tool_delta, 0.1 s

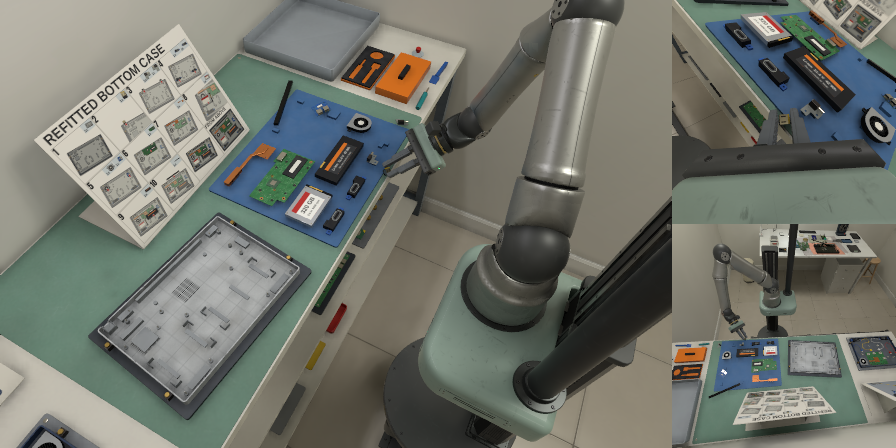R 140 868 782, -82 56 -13, -37 -34 87, 17. Base. Camera 891, 1 82 58, 100 -1 0

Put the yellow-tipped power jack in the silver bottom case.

R500500500500500500483 B500500500
